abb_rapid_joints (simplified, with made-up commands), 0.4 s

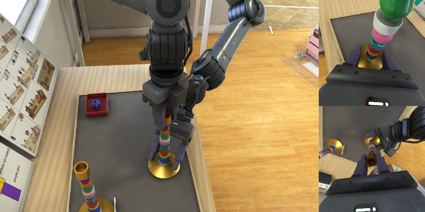R joints 105 15 -113 84 -72 16 139, 538 -81 208, 0 0 -100, -33 94 0, 29. L joints 39 22 -72 86 -15 -26 -128, 540 -83 36, 51 -62 -60, -77 -64 0, 61. Torso joints 530. Base. Camera 973 -292 738, -64 29 -71, 41 91 0
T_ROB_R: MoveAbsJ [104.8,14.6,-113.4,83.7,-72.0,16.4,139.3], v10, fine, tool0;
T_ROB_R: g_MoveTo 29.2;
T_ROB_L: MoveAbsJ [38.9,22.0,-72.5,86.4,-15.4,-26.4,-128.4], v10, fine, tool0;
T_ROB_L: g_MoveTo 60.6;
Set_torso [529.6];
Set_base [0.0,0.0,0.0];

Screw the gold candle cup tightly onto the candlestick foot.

T_ROB_R: MoveAbsJ [104.6,14.9,-113.1,83.8,-72.3,16.1,140.8], v10, fine, tool0;
T_ROB_R: g_MoveTo 44.5;
T_ROB_L: MoveAbsJ [38.7,21.8,-72.8,85.8,-15.9,-26.9,-128.4], v30, fine, tool0;
T_ROB_L: g_MoveTo 59.9;
Set_base [0.0,-0.2,0.0];
